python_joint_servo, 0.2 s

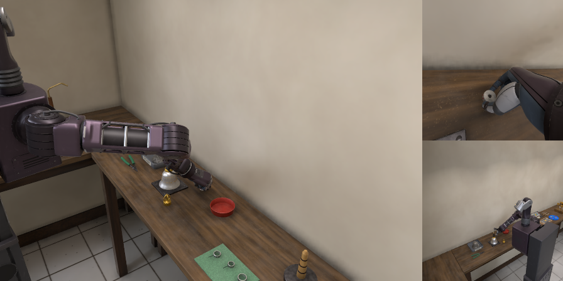R joints 83 35 -126 91 -150 58 -33, 572 -186 23, 25 23 -94, 67 -74 0, 13, tips 13 21 104, 13 56 105, 6 37 60, -8 34 54, -18 33 48. Torso joints 698. Base. Camera -146 -967 768, 62 64 -46, 72 -69 1
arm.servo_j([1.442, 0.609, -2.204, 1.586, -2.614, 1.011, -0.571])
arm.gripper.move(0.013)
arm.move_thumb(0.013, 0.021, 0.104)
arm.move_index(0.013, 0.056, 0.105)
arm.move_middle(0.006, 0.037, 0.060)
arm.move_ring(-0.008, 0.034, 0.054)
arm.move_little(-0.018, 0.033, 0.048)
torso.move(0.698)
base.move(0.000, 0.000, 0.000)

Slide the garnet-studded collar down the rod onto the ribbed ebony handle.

arm.servo_j([1.537, 0.644, -2.200, 1.695, -2.553, 1.071, -0.603])
arm.gripper.move(0.000)
arm.move_thumb(0.013, 0.026, 0.103)
arm.move_index(0.014, 0.051, 0.104)
arm.move_middle(0.006, 0.037, 0.058)
arm.move_ring(-0.008, 0.034, 0.052)
arm.move_little(-0.017, 0.033, 0.046)
torso.move(0.697)
